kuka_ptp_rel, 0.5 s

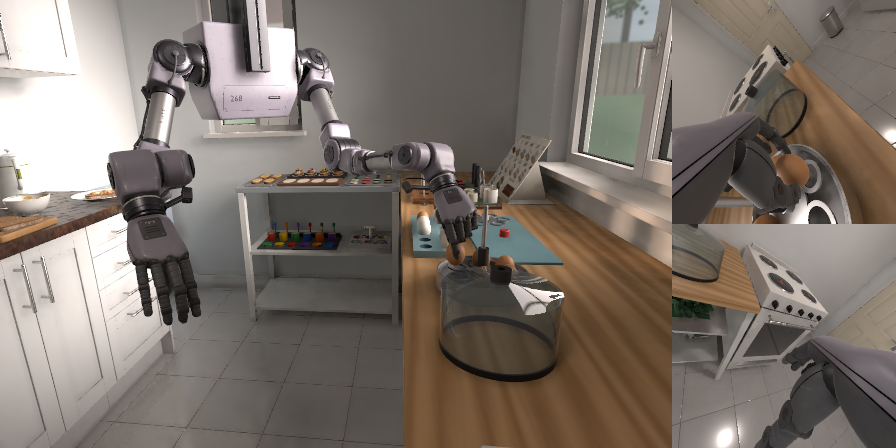R joints 22 23 85 23 -71 -2, 593 -425 986, 0 0 -100, 100 0 0, 96, tips 15 -12 123, 26 105 124, 5 106 125, -16 106 122, -40 102 103. L joints 35 -9 64 4 -62 -38, 680 171 953, 13 18 -97, -81 58 0, 23, tips 15 -20 124, 23 -71 126, 5 -45 62, -12 -43 56, -28 -40 50. Torso joints 575. Base. Camera 1246 -578 1276, -78 57 -27, 60 80 -4

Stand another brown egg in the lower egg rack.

R: PTP_REL {A1 0.10, A2 0.00, A3 -0.10, A4 0.00, A5 0.01, A6 -0.04}
L: PTP_REL {A1 0.76, A2 -0.42, A3 -3.22, A4 -2.46, A5 3.56, A6 3.10}
L: GRIP(7.7)
